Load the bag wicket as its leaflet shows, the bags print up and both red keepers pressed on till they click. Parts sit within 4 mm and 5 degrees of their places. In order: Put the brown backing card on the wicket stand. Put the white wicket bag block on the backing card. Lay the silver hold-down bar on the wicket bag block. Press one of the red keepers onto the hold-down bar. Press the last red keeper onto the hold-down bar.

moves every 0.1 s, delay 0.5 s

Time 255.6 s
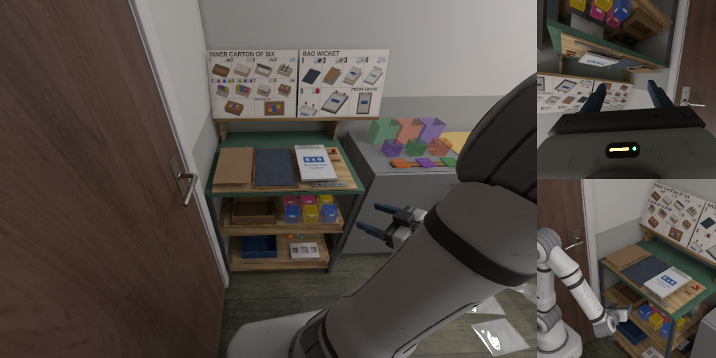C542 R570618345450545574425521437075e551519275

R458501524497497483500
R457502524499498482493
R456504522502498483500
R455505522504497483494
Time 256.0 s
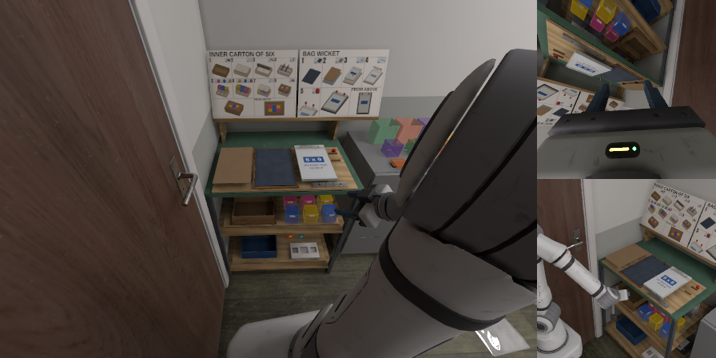C542 R555617356460565565435530430062e534517268

R455507522507497484500
R456507522509498485493
R463507517509498488500
R470504514509497491500
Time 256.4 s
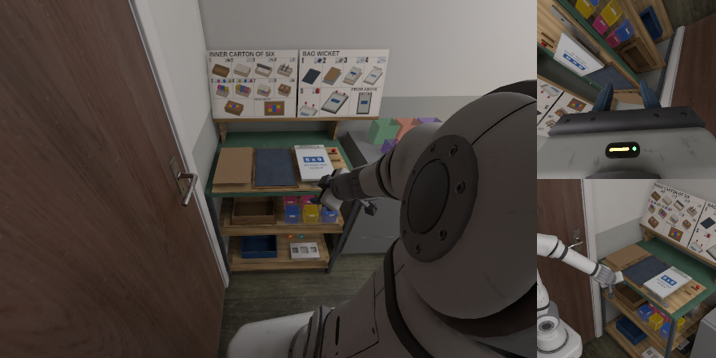C542 R537618366476576561448543426048e531518260

R473503513509497493493
R469505514511496493500
R463508516513495492493
R460510517515494492500
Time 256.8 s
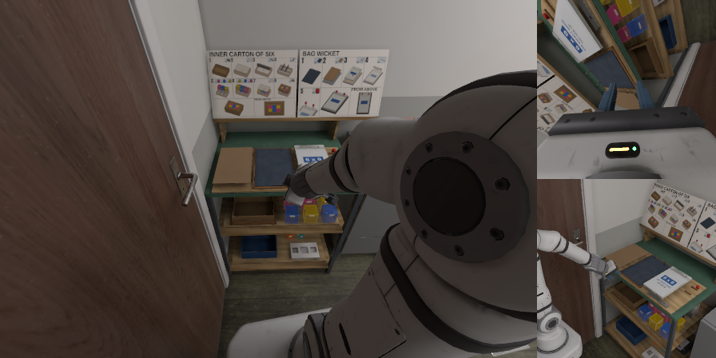C542 R518622375492573568462561430035e533517265

R460511516516494493493
R462512514517493494500
R463513513517492495500
R465515513516491496500
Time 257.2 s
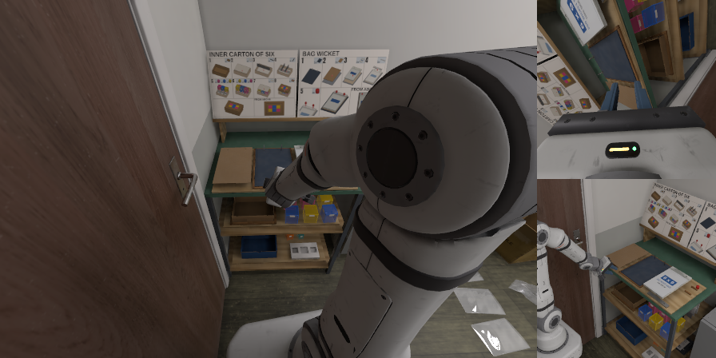C542 R504624382497561579475576440021e528518280

R467516513516491497500
R468516513516491497500
R469516512516491497500
R470515511516491498500
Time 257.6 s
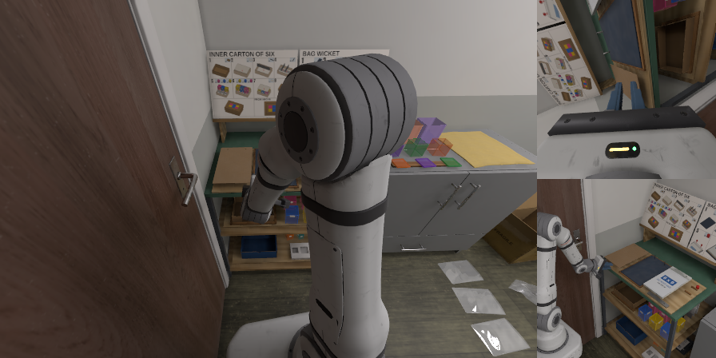C542 R487630388494540591488590459014e514524298

R473514510515492498500
R479511507512494499500
R485507504508496500500
R492502502505497500500
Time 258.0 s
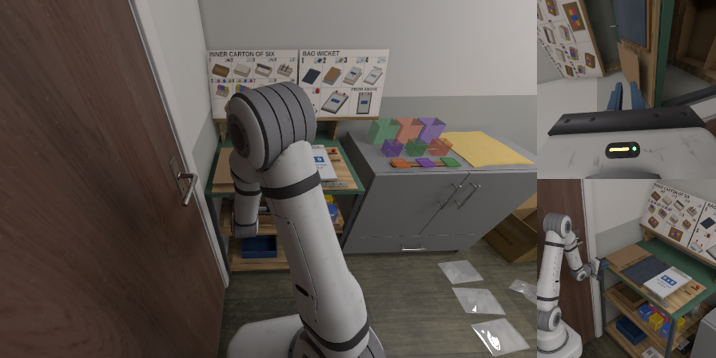C542 R475636393484522596496597478014e502533311

R497500501
hold
R499500500
hold
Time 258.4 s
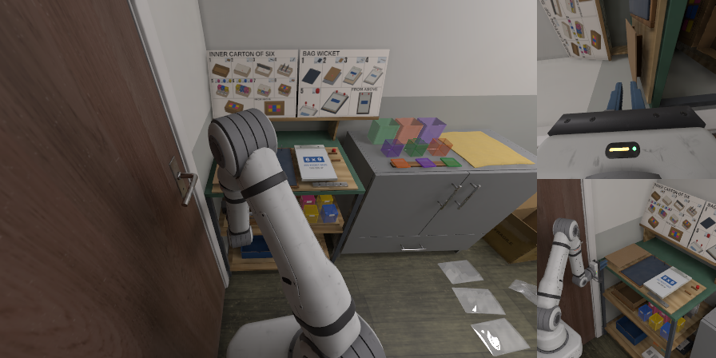C542 R464641397475503597500600497014e490548325

hold
hold
hold
hold
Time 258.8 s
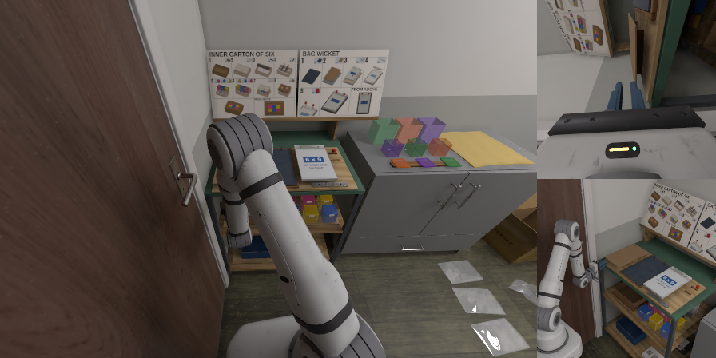C542 R462641398473500596500600500014e489551327

hold
R501499499
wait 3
R499504505
R498509511
R498513517
R499513521
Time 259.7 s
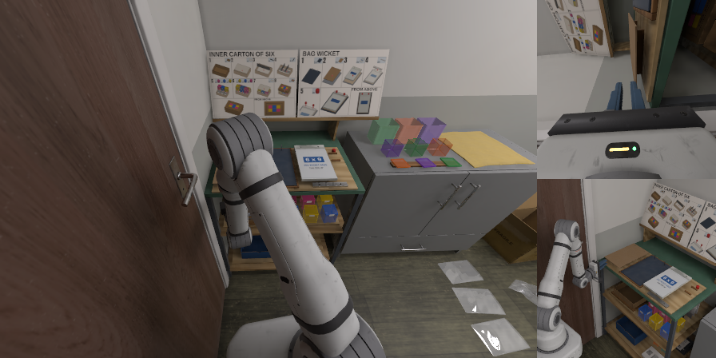C542 R462641398473500596500600500014e489551327

R499508523
R499503523
R500500519
R500500515
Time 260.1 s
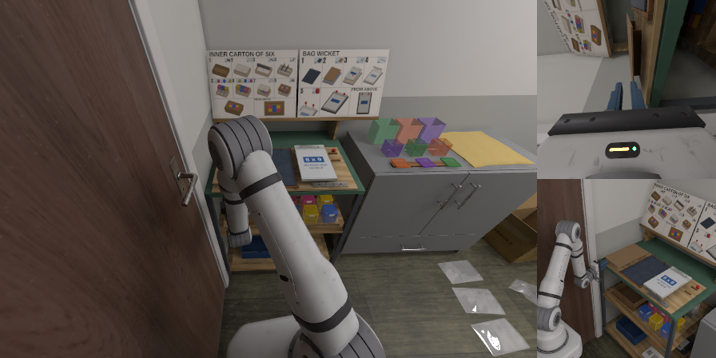C542 R462644401473500596500600500014e488553328

R500500508
hold
hold
R500500500500500500486
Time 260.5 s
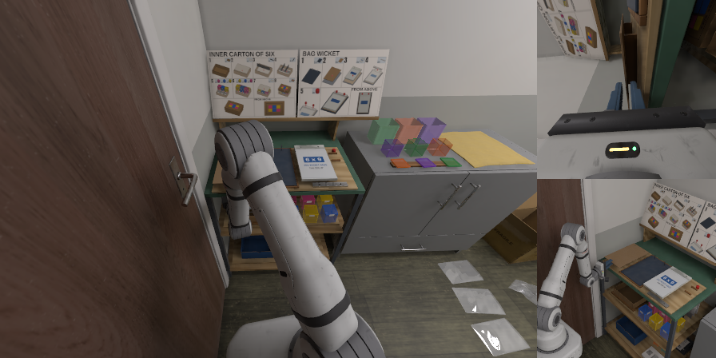C542 R462647411473500596500600500014e490558335

hold
hold
R500499500
hold
hold
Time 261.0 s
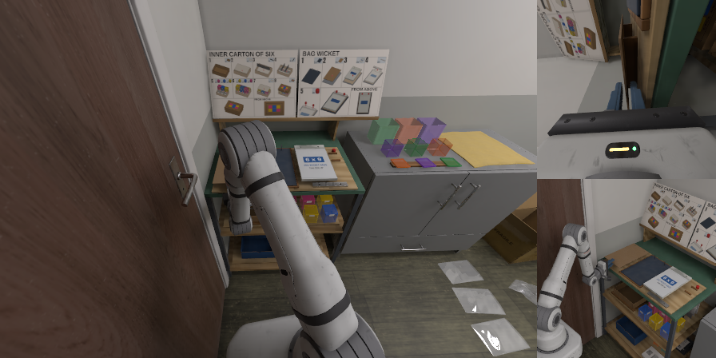C542 R462647414473500596500600500014e491558335

hold
hold
R501495500
R503489500
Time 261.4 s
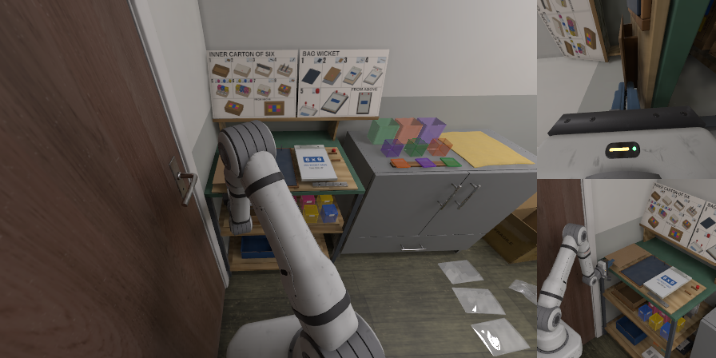C542 R461647414473500596500600500003e491558335

R511482501
R521481502
R533485503
R542491503
R547496503
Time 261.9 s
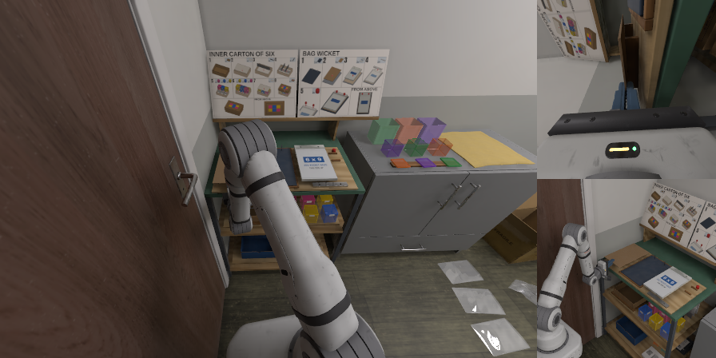C542 R462645414473500596500600500002e492556334

R548499503
R547501504
R545501504
R541501503
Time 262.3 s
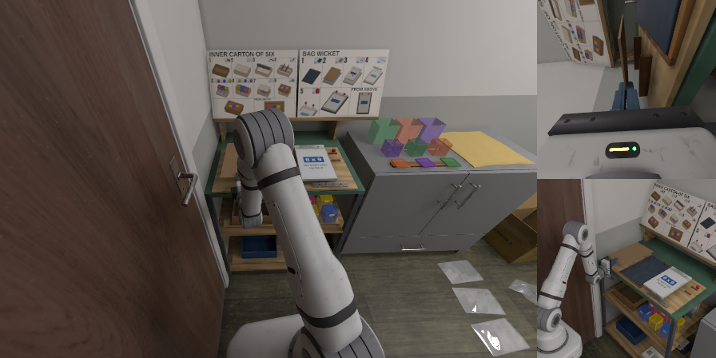C542 R475638415473501596500600499002e502550334

R534500502
R524499502
R515500501
R508500501
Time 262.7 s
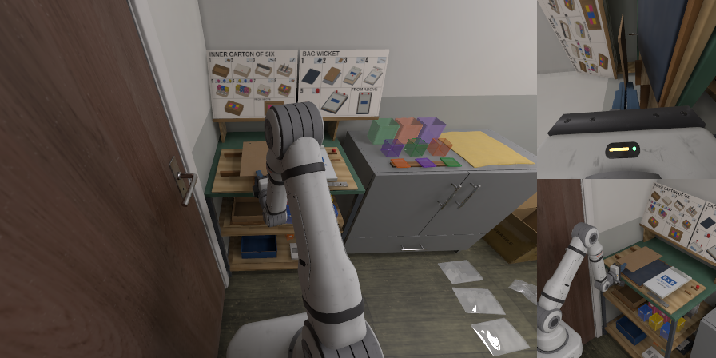C542 R493639416473500596500600500002e513549337

hold
hold
hold
hold
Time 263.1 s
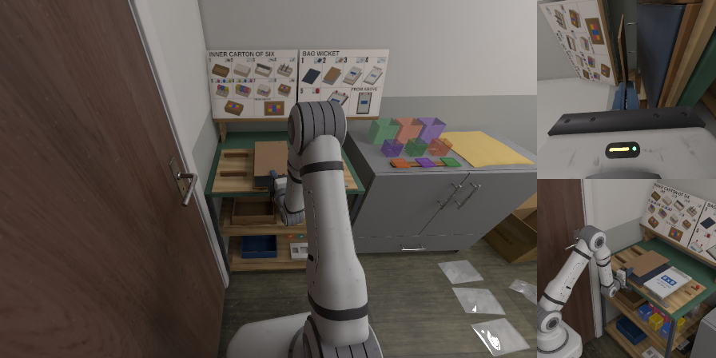C542 R507639417473500596500600500002e525549339

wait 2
R501502500501499501500
R502505500502499502500
R502507500
R500508500500500500500
R500509500498500500500
R500510500497500500500
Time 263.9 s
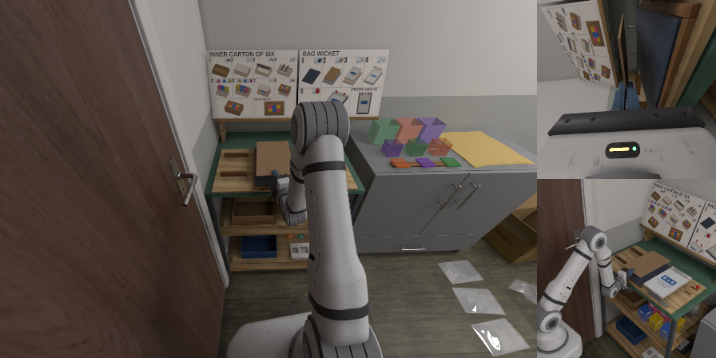C542 R507639417473500596500600500002e525549339

R500509500497500500500
R500507500497500500500
R500505500
hold
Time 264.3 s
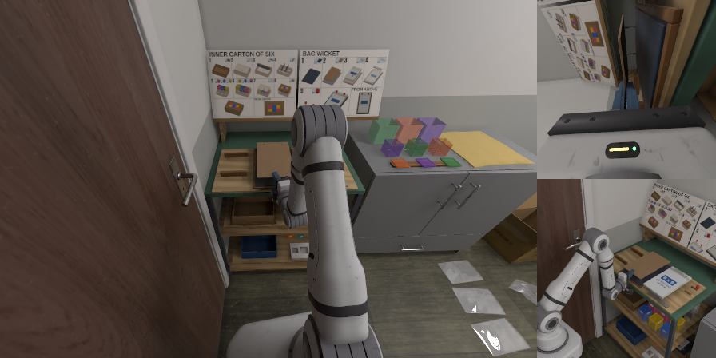C542 R508642417472499596499600501002e526552342

hold
hold
hold
R500500500
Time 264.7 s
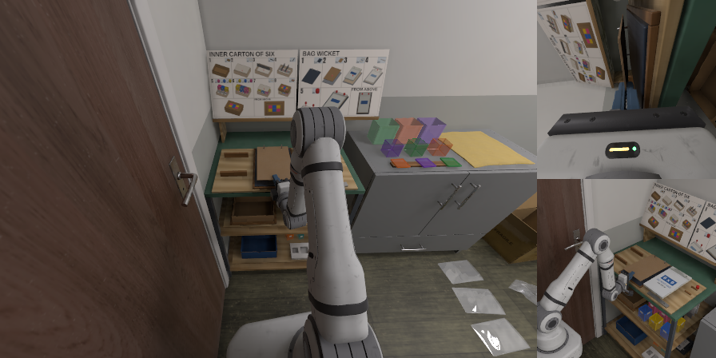C542 R508646417472503596499600496002e526553343

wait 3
R500499500500500500510
R500499499500500500507
R500499493
R500500487
R500501482
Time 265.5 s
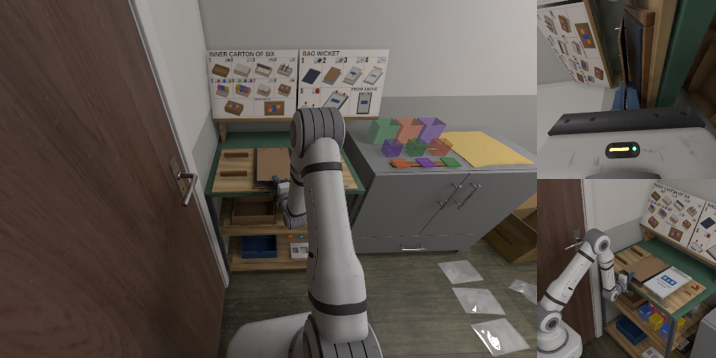C542 R508647417472504596499600496002e526554343

R501500480
R504500477
R509499475500501500505
R525499484501504500500
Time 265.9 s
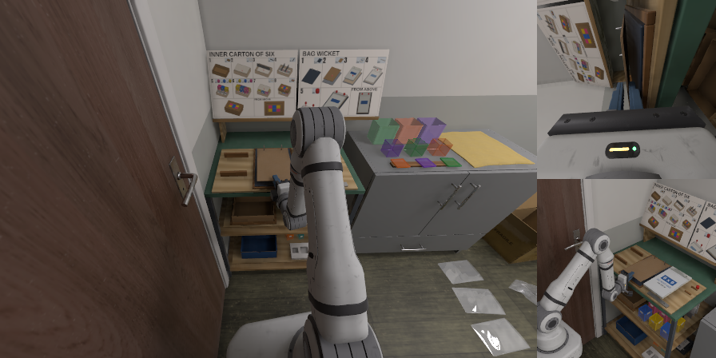C542 R508646416472504596499600496008e526553343

R542498495502506499509
R552499501502506499500
R553499503502506500503
R549500504502506500500
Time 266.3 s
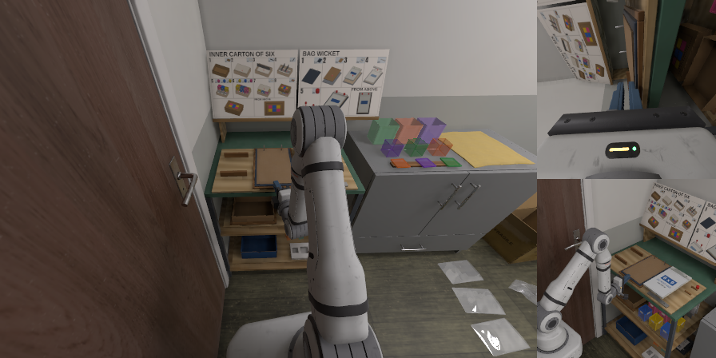C542 R509646406473504596499600496008e526552342

R543499503502506499500
R532499502501504499500
R520499501500503500500
R510500501
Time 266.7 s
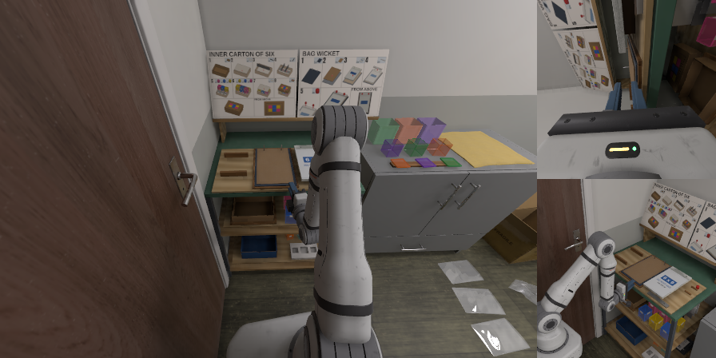C542 R527646404480502598500600498020e536552343

R504500500
hold
hold
hold
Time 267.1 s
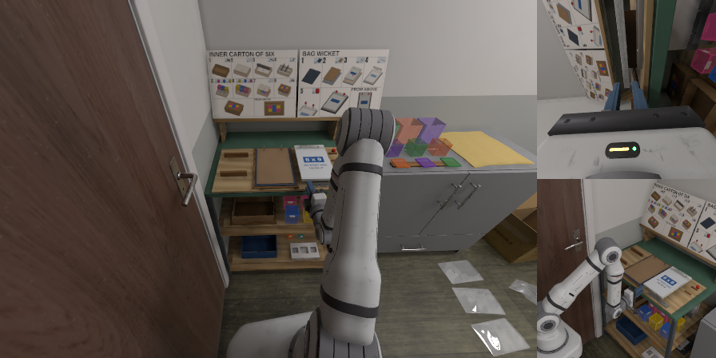C542 R544646405487500599500600500020e549554342

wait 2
R499499508501500500500
R499499516
R499500521
R500499522
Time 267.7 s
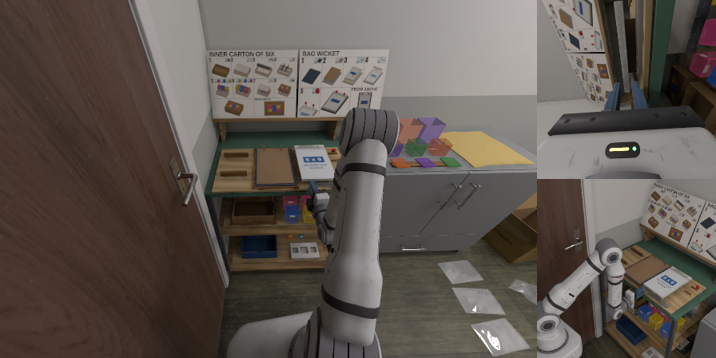C542 R545646405488500599500600500020e551554341

R499500520
R499500517
R500500510
hold
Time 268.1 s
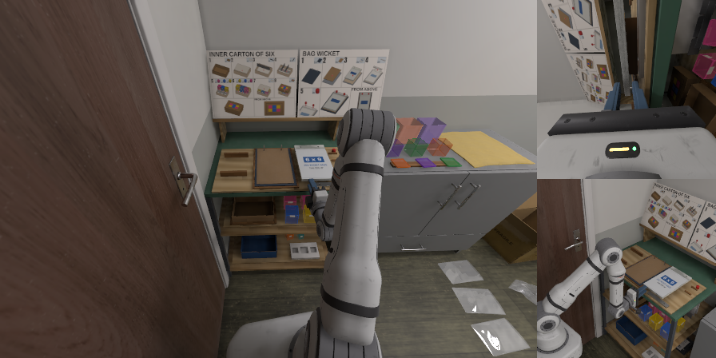C542 R545646411488499599500600501020e550554342

hold
R500500499500500499480
hold
hold
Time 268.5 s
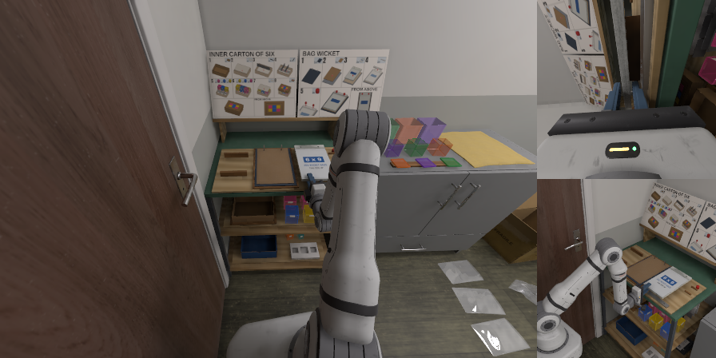C542 R545646418488499599500600501020e549555343

hold
hold
hold
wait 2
R499494500
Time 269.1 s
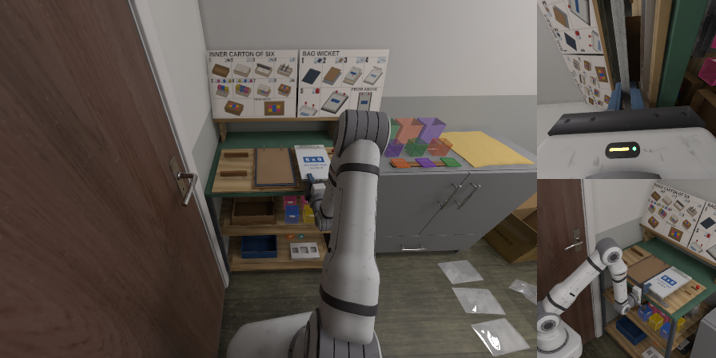C542 R545646418488500599501600501012e549555343

R497488500
R489482500
R478481501
R466484502
R458491502
R453496502
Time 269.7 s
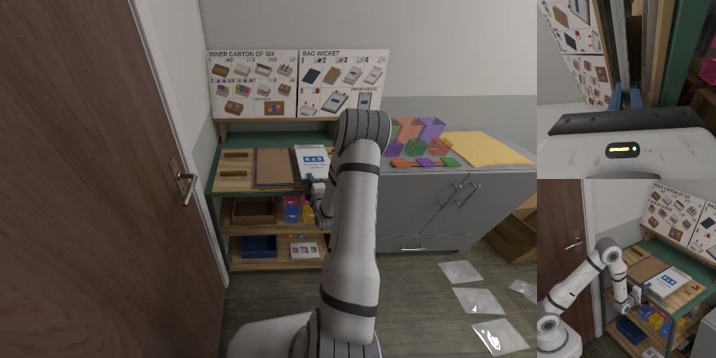C542 R545644418488500599501600500012e548554343

R452500501
R452501501
R454501501
R459500501501499499500
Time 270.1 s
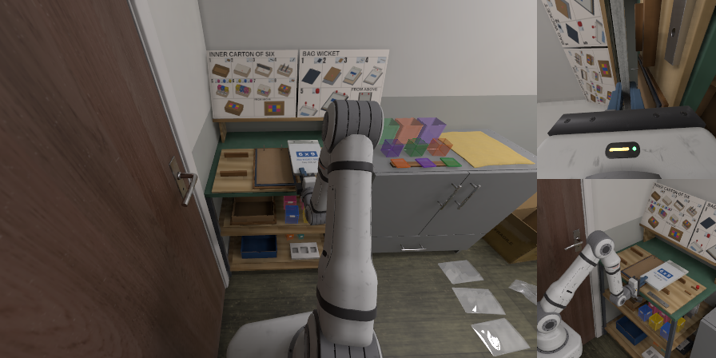C542 R531637419489500599501600500012e537548338

R466500501
R476500501
R485499501
R492499500
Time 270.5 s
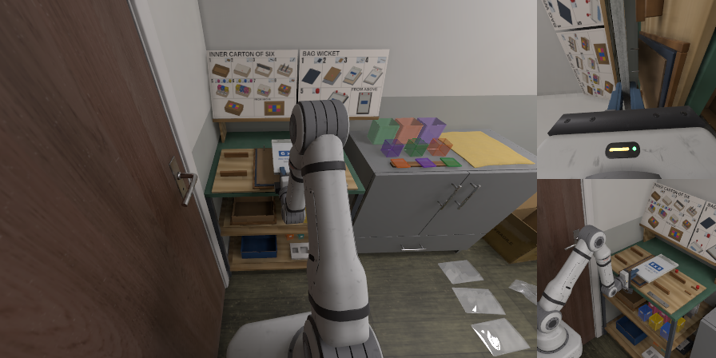C542 R513638419489500599500600500012e525548338

R497499500
hold
hold
hold
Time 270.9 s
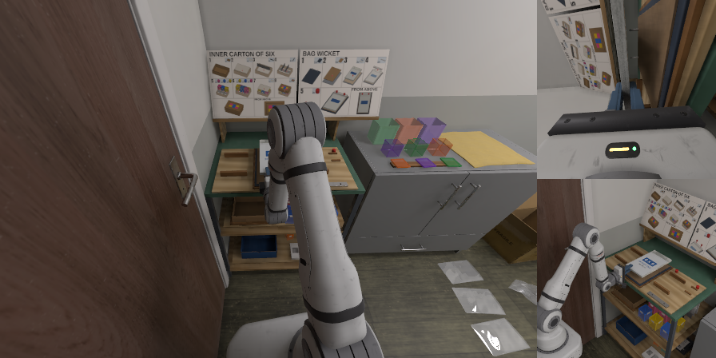C542 R500638420488500599501600500012e514549337

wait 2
R499502500501501501500
R499504499501501502500
R499507499
R500508500500500500500
R500508500499500500500
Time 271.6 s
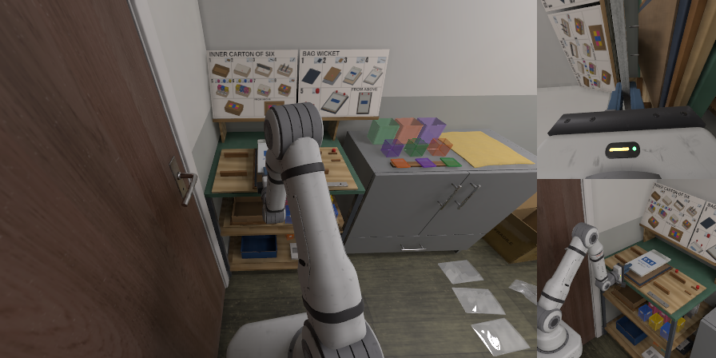C542 R499638420488500599501600500012e513549337

R500508500498500500500
R500508500497500500500
R500506500497500499500
R500503500
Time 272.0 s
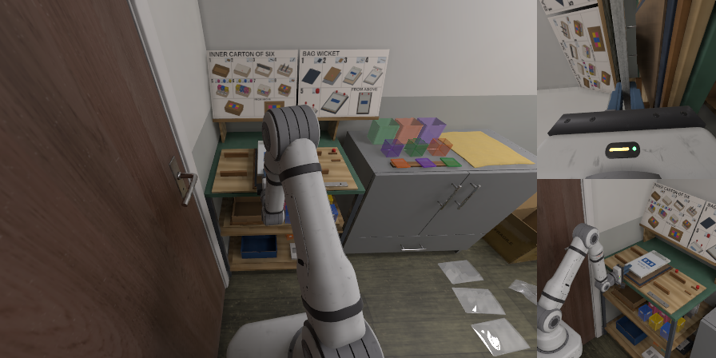C542 R498641420489500599499600500012e511552339

R500501500499500500500
hold
hold
R500500500
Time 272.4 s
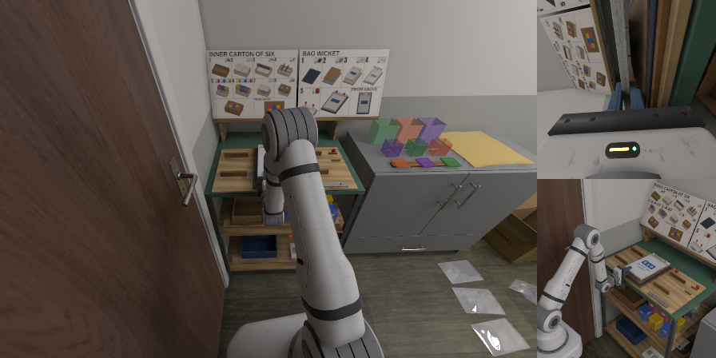C542 R498644420489504599499600496012e511552339

hold
hold
hold
R500499500500500500510
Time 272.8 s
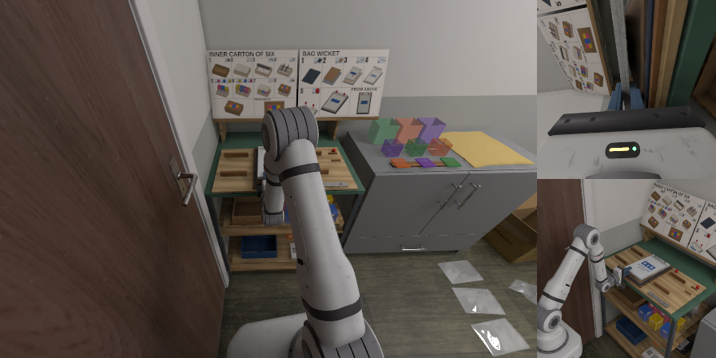C542 R498645420489506599499600494012e511552339

R500499498500500500505
R500499493
R500499486
R501500481
R501500479
R501496476
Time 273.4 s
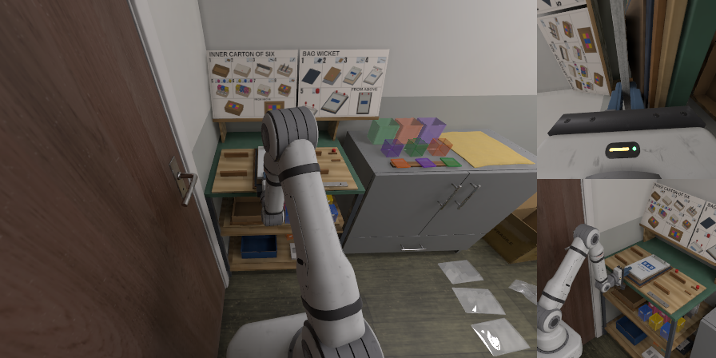C542 R498645420489506599499600494012e511552339

R502493474500500500500
R505495480497500500500
R510499488494500499503
R518502490490500498500
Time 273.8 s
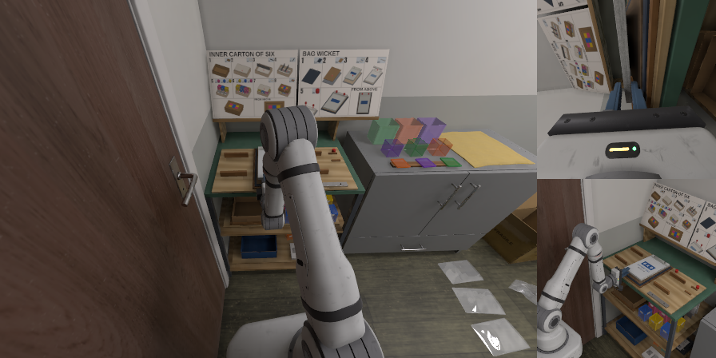C542 R498645415489506599499600494017e511551338

R525503489486500498505
R530503490483500498500
R532503491482501498500
R532503492481501497500
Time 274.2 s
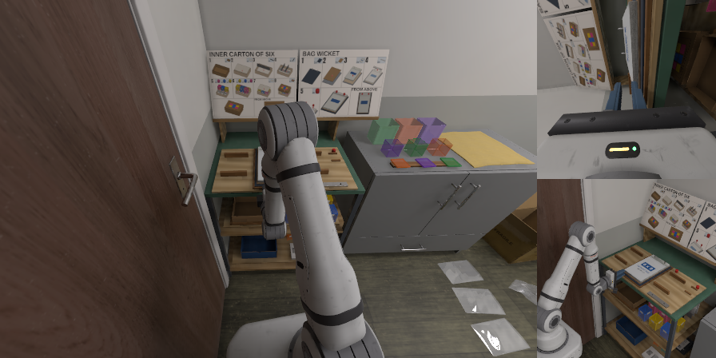C542 R500643404489508599499600491017e511546333

R532503493481501497504
R533502493481501497500
R533502491481501496500
R532502490482502495500
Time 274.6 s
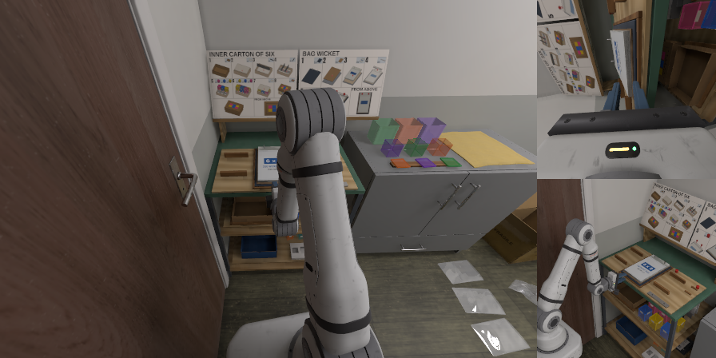C542 R511645400489530595503596471022e523536323

R532502489482502495504
R532502488482502495500
R532501487482503495500
R530501487482504494500
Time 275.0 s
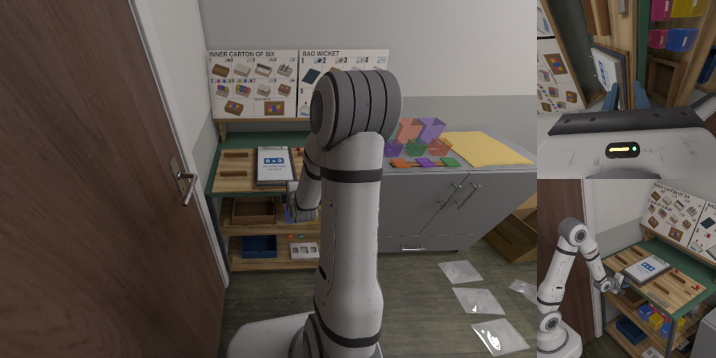C542 R525646397492555583506584445026e532528311

R530501487482504493504
R530501487483504492500
R531500487483504492500
R531499488484505491500
